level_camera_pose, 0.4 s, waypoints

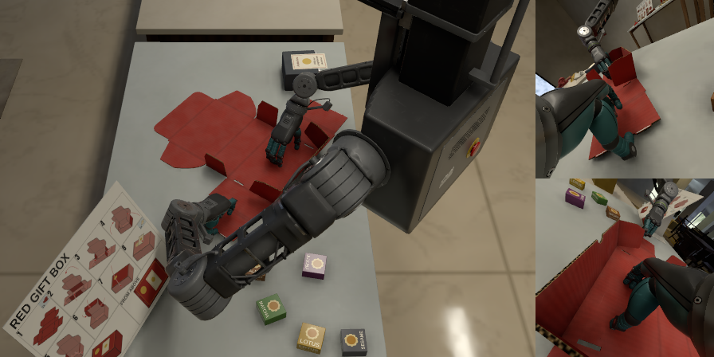R 70 1399 1256, 3 100 -4, -64 -1 -77, 72, tips 15 2 124, 21 91 125, 4 88 125, -12 91 122. L -112 1400 1004, 12 98 18, -57 22 -79, 33, tips 15 -11 110, 16 -75 108, 6 -43 74, -10 -40 66. Base. Camera 1416, 1 77 64, 100 -1 0
R517850564503600496436499423072t500500500i500500500m500500500r500500500 L472850501512598518443522421033t500500500i500500500m500500500r500500500 B500500500

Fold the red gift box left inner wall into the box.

R519854563506600496436501423058t501514500m497516502 L476842505519595526444532423020t500488494m500500501r500500501
